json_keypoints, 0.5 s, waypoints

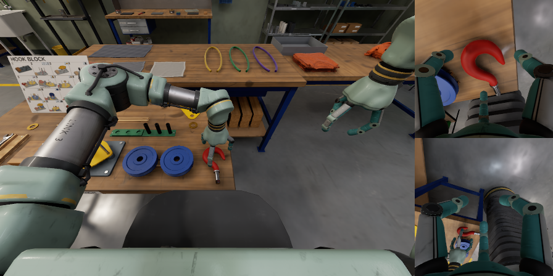R 415 -410 1057, 0 0 -100, -98 20 0, 64, tips 0 -40 146, 35 20 147, -35 20 146. L 439 -32 878, 0 0 -100, 22 -98 0, 118, tips 0 67 147, 58 -34 146, -58 -34 147. Base. Head 0 50. Camera 103 -2 1366, 64 0 -77, 0 -100 0
{"right": {"points": [414.5, -410.4, 1176.6, 456.1, -418.4, 1056.8, 373.9, -401.9, 1056.5], "thumb": [0.0, -39.7, 146.1], "index": [35.2, 19.5, 146.6], "middle": [-34.7, 19.6, 146.5]}, "left": {"points": [438.4, -32.4, 998.1, 454.0, -99.6, 878.2, 423.9, 34.7, 878.0], "thumb": [0.0, 66.9, 146.8], "index": [57.8, -33.6, 146.5], "middle": [-57.5, -33.6, 146.8]}, "base": [0.0, 0.0, 0.000], "head": [0.002, 0.871]}

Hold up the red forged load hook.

{"right": {"points": [414.5, -409.8, 1176.7, 455.9, -417.9, 1056.8, 373.9, -401.4, 1056.6], "thumb": [0.0, -39.1, 146.3], "index": [35.0, 19.6, 146.6], "middle": [-34.4, 19.5, 146.4]}, "left": {"points": [439.1, -31.2, 998.1, 454.4, -97.6, 877.7, 423.5, 36.7, 878.5], "thumb": [0.0, 67.1, 146.8], "index": [57.6, -33.5, 147.1], "middle": [-57.8, -33.9, 146.8]}, "base": [0.0, 0.6, 0.000]}
